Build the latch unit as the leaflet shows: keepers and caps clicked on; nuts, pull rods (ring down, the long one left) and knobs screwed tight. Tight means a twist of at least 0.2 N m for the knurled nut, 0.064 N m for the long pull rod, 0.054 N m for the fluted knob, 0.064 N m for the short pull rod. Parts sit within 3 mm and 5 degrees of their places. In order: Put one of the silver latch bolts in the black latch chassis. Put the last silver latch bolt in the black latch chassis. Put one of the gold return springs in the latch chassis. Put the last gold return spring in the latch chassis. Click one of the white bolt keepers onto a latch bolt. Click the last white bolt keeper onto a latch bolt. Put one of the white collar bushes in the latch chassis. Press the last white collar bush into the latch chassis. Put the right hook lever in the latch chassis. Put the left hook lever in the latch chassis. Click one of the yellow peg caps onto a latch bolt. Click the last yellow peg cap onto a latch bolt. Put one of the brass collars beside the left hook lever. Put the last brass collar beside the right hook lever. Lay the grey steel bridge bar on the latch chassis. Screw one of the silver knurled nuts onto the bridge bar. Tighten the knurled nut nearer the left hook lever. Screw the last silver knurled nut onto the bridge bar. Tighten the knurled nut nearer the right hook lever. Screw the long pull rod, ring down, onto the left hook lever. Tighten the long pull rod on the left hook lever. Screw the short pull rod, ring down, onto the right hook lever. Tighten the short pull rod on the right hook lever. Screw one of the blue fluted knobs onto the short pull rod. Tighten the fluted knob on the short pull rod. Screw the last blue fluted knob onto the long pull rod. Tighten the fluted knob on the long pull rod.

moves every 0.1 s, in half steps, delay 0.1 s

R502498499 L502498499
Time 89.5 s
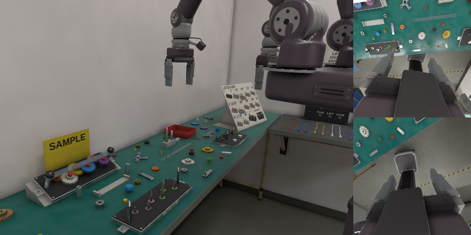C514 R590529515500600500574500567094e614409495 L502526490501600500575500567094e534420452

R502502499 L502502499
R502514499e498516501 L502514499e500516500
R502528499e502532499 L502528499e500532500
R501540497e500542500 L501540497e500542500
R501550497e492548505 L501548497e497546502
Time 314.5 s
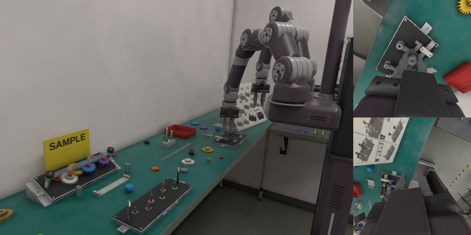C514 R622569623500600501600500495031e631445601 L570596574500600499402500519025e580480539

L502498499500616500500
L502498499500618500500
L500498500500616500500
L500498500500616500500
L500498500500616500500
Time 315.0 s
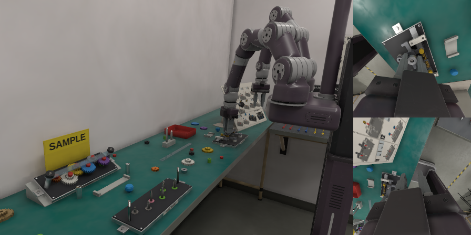C514 R622569623500600501600500495031e631445601 L570596574500600499472501596025e580480539

L500498500500618500500
L500498500500616500500
L500498500500616500500
L500498500500616500500
L500498500500618500500
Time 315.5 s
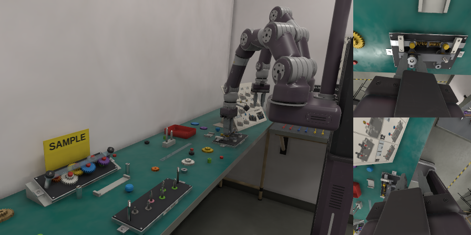C514 R622569623500600501600500495031e631445601 L570596574500600499565500576025e580480539

L500498500500616500500
L500498500501616502500
L500498500503616501500
L500498500502616499500
L500498500500616500500
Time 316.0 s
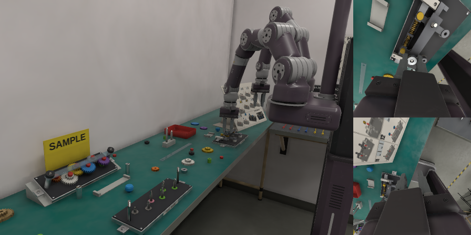C514 R622569623500600501600500495031e631445601 L569596574500600499594499466025e580480539

L500498500501616502500
L500498500502616499500
L500498500502616499500
L500498500503616501500
L500498500503618501500
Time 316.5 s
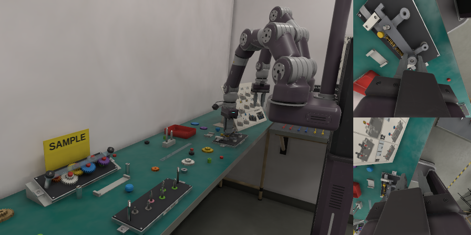C514 R622569623500600501600500495031e631445601 L569596574501600499513499401025e580480539

L500498500503616501500
L500498500503616501500
L500496500502610499500
L500496500502568499500
L500496500503524501500
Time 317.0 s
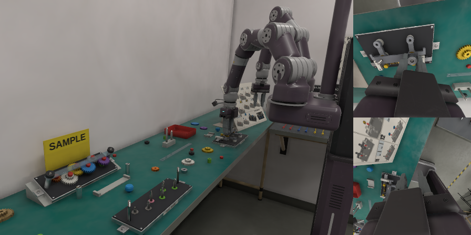C514 R622569623500600501600500495031e631445601 L569596574501600499418500442025e580480539

hold
hold
L500496500500498500514
L500496500500498500510
L502498499
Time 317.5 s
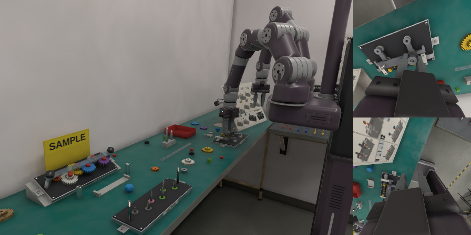C514 R622569623500600501600500495031e631445601 L569596574500600499413500451030e580480539

hold
L502500496500492500500
L501498497500452500500
L501498497500406500500
L501498497500384500500
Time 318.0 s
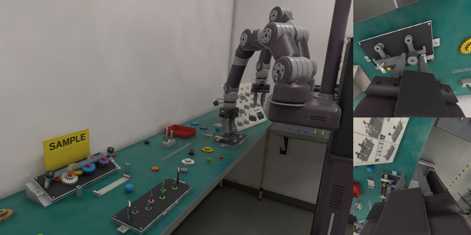C514 R622569623500600501600500495031e631445601 L570596575501600499421500438035e580480539

L501498497501382502500
L501498497501382502500
L501500497500382500500
L501500497500382500500
L501498497500382500500
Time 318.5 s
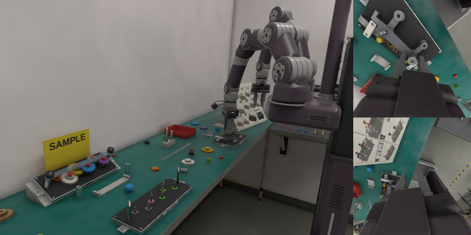C514 R622569623500600501600500495031e631445601 L570596574500600500520500402035e580480539

L501498497500382500500
L501498497500382500500
L501498497500382500500
L501498497500382500500
L501500497500382500500
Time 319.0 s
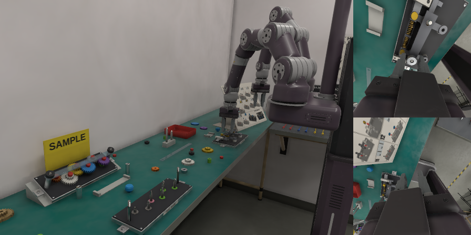C514 R622569623500600501600500495031e631445601 L570596574500600499597500475035e580480539

L500500500500382500500
L500498500500382500500
L501498497500382500500
L502498496500382500500
L501498497501382502500
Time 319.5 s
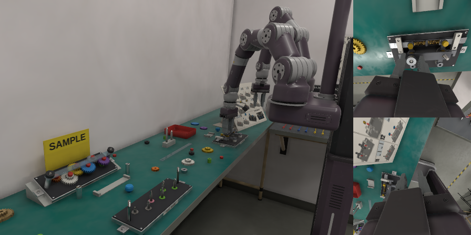C514 R622569623500600501600500495031e631445601 L569596574500600499565501576035e580480540

L501498497501382502500
L501500497500382500500
L501500497502382499500
L501498497501382502500
L501498497500382500500
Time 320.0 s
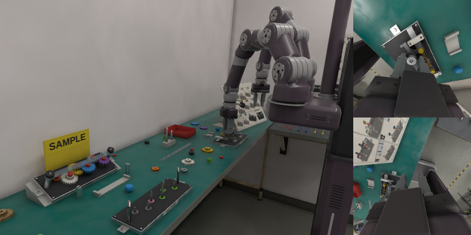C514 R622569623500600501600500495031e631445601 L569596574501600499460501592035e580480540

L502498499500382500500
L502498499501382502500
L501498497501390502500
L501500497500432500500
L501500497500476500500
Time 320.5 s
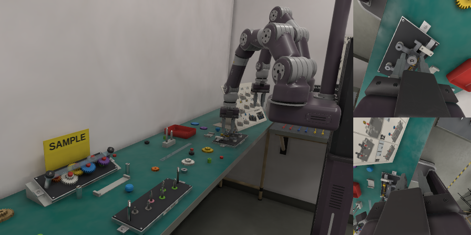C514 R622569623500600501600500495031e631445601 L570596574500600499400500507035e580480540

L501498497
hold
L501498497500500500465
hold
hold
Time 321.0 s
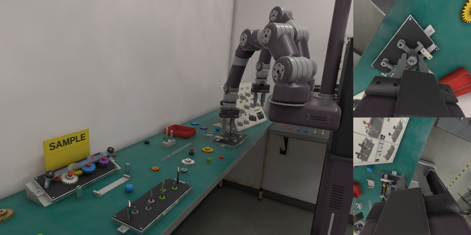C514 R622569623500600501600500495031e631445601 L569596574500600499400500496025e580480540

hold
L502498499500508500500
Re498500501 L502498499500550500500e503506493
L501498497500594500500
L501498497502614499500
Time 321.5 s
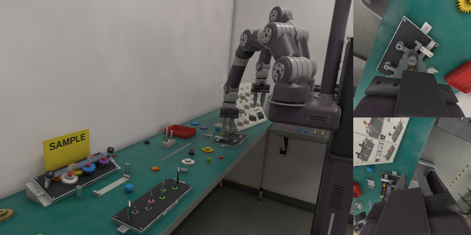C514 R622569623500600501600500495031e631445601 L570596574500600499402501522025e580480539

L501498497502618499500
L499498498500618500500
L499498498500618500500
L499498498500618500500
L499498498500618500500
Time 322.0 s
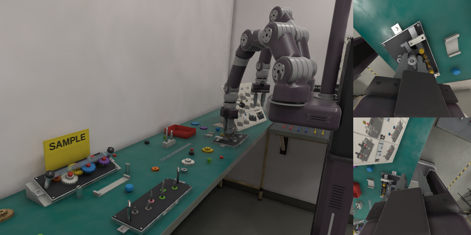C514 R622569623500600501600501495031e630445601 L570596574500600499476501597025e580480539

L500498500500618500500
L500498500500618500500
L500498500500620500500
L500498500500618500500
L500498500500618500500
